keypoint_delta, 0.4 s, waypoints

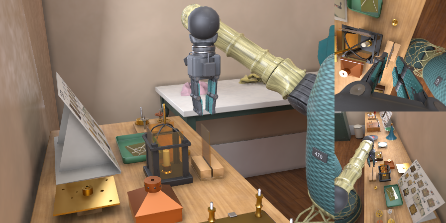R 95 258 904, 0 100 -2, 97 1 24, 24. Camera 462, -1 28 96, 100 4 0

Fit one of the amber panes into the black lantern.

R506508494498500504499500501
